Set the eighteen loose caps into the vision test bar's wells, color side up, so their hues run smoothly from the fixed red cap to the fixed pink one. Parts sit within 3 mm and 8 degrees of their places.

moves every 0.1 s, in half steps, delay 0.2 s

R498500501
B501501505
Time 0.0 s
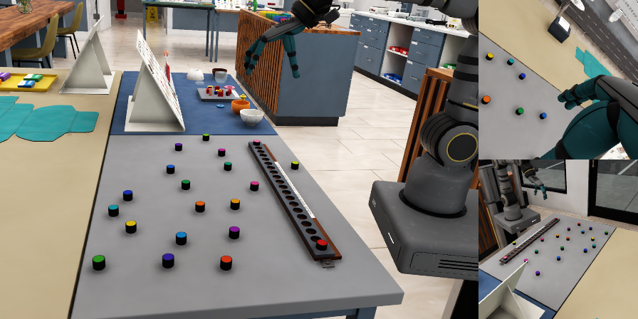C524 R519546472500600500400500506081t513490603i518589604m503590605e623509470

B505504519
B509508537
B513511552
B515513562
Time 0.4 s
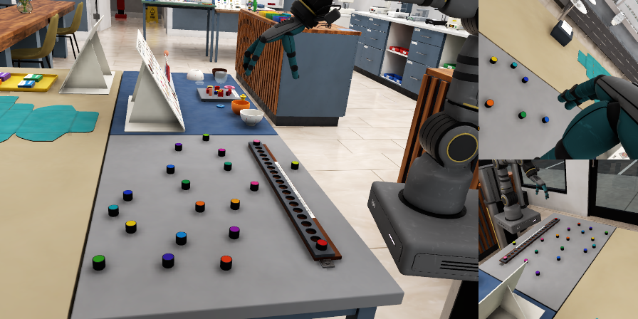C524 R517546465500600500400500500081t513490603i518589604m503590605e621509468

B516514567
B515514564
B513512555
B509509540
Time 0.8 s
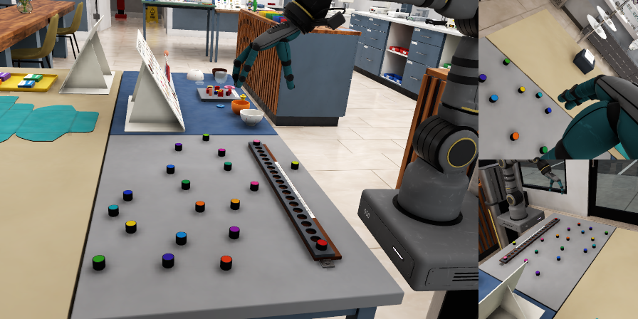C524 R513546438500600500402500482081t513490603i518589604m503590605e615509459

B505505522
hold
hold
hold
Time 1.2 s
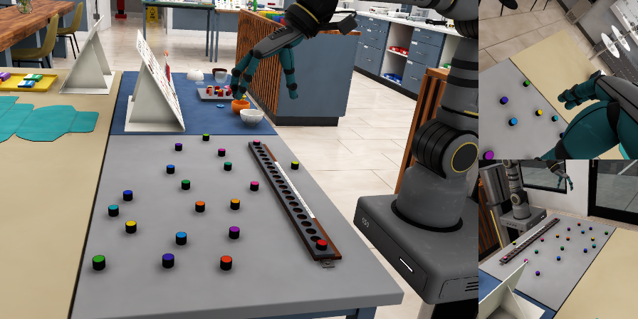C524 R513546426500600500403500475081t513490603i518589604m503590605e613509455

hold
hold
hold
Ri501500500
Rm501500500
Ri502500500m502500500
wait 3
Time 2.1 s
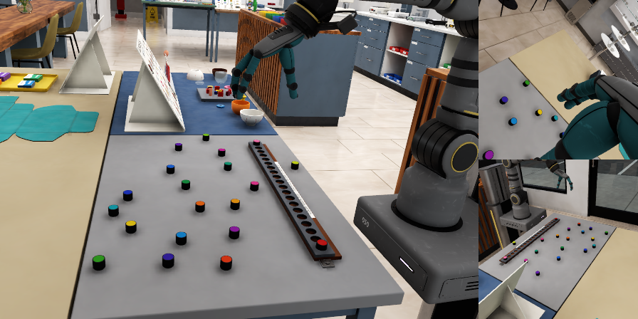C524 R513546426500600500403500475081t513490603i520589604m505590605e613509456

hold
R498500501i500499500
R499504508t500506501i500491501m500494500
R500512518500502500500t500511501i500486501m500488500
R501524536500506500500t500512501i500487501m500488500
R499536552500508500500t500512500i500488500m500488500
R502550574500512500500t500511500i500489500m500488500
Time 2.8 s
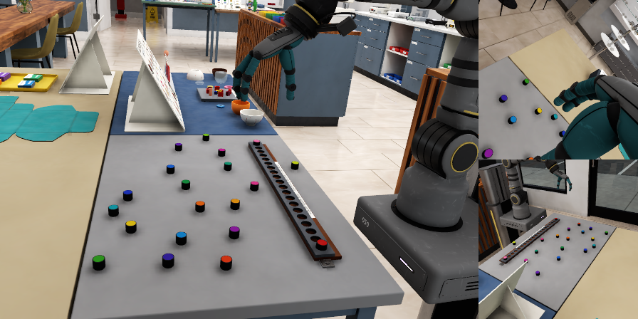C524 R514548429500600500403500476065t513499605i520576606m505579605e614509456

R501564592500514500500t500512500i500490500m500488500
R503572604500516500500t500512500i500495500m500488500
R503574607500516500500t500505500i500495500m500495500
R503574607500516500500t500503500m500496500
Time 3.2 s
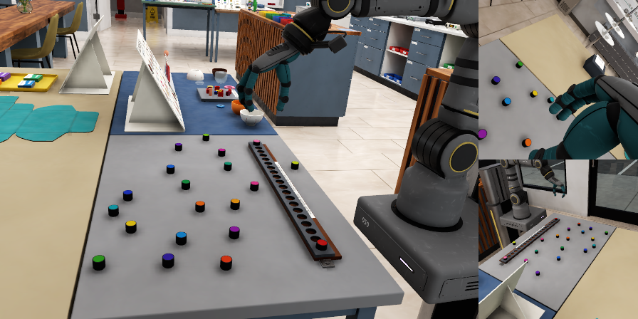C524 R514558443500600500401500483039t513513605i520564606m505565605e618509458

R502572605500516500500t500499500i500498500m500499500
R503572607502518499500t500505499i500497499m500496499
R503572604502518499500t500502500i500499500m500499500
R502568597502516499500t500503500i500498500m500499500
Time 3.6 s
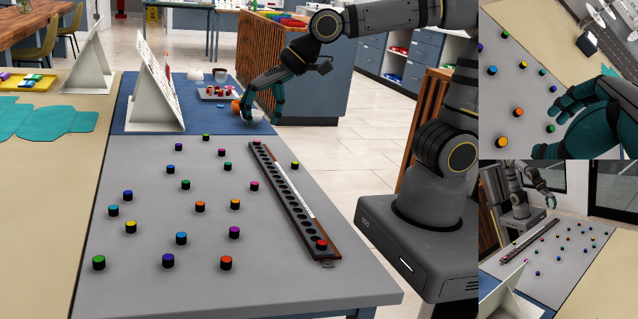C524 R515571462500600500400500493032t513516605i520561605m505561605e618509459

R502560587500512500500t500501500i500501500m500501500
R501548570500510500500t499500500
R501536551500508500500t500499500
R501524536502506499500t500499500
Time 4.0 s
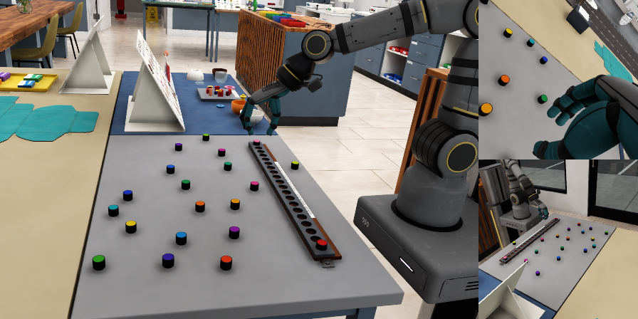C524 R516581477500600499400500501029t513519604i520560605m505561605e613509459

R499516524
R499510514
R498504507500502500500
hold
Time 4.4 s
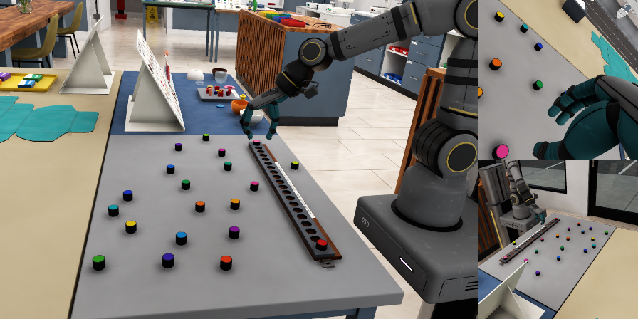C524 R516585482500600500400500504030t513518604i520561605m505561605e611509459

hold
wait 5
R497504500
R497514500e500514500
R497532500e500532500
